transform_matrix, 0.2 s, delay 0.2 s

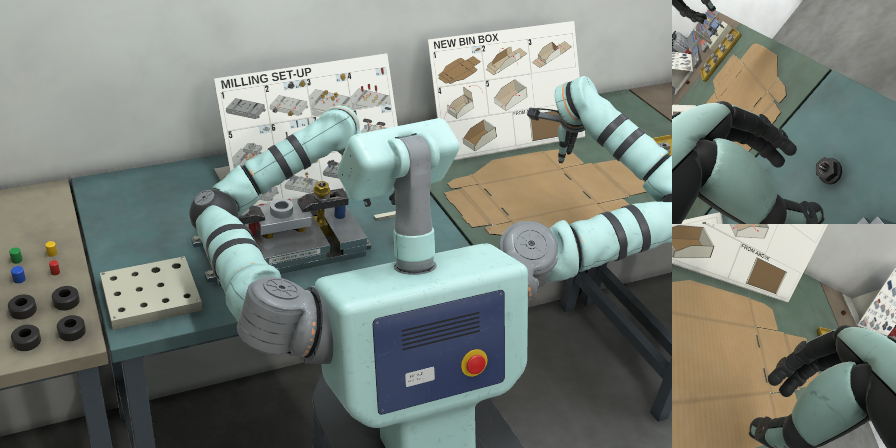R 417 -496 203, 0 0 -100, 69 -72 0, 28, tips 13 19 105, 20 59 105, 6 60 105. L 466 -102 131, -1 0 -100, 7 100 0, 42, tips 13 -12 104, 20 -67 106, 5 -67 105. Base. Camera -824 523 1135, 74 -30 -60, -35 -94 4
right matrix: 0.722 0.692 0.002 0.417 0.692 -0.722 -0.002 -0.496 0.000 0.003 -1.000 0.203; gripper: 0.028; thumb: 0.013 0.019 0.105; index: 0.020 0.059 0.105; middle: 0.006 0.060 0.105
left matrix: -0.998 0.070 -0.006 0.466 0.070 0.998 -0.003 -0.102 0.006 -0.003 -1.000 0.131; gripper: 0.042; thumb: 0.013 -0.012 0.104; index: 0.020 -0.067 0.106; middle: 0.005 -0.067 0.105
base: 0.000 0.000 0.000

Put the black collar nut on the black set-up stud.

left matrix: -0.928 -0.372 0.000 0.469 -0.372 0.928 -0.003 -0.136 0.001 -0.002 -1.000 0.094; thumb: 0.012 -0.012 0.104
